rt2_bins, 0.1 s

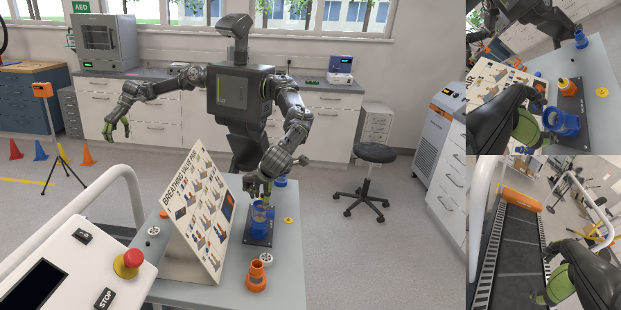R 455 -363 181, 1 3 -100, 99 -15 1, 64, tips 15 7 124, 24 86 126, 6 86 125, -10 41 66, -22 39 59. L 523 354 146, 0 0 -100, 62 78 0, 53, tips 15 -13 125, 24 -81 126, 6 -81 125, -9 -40 66, -22 -40 59. Base. Camera 1289 674 692, -79 -44 -43, -50 87 3

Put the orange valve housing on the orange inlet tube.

0 128 128 128 128 128 128 86 128 128 128 128 128 128 128 128 128 128 128 128 128 128 128 128 128 128 128 128 128 114 128 128 128 128 128 128 128 128 128 128 128 128 128 128 128 128 128 128
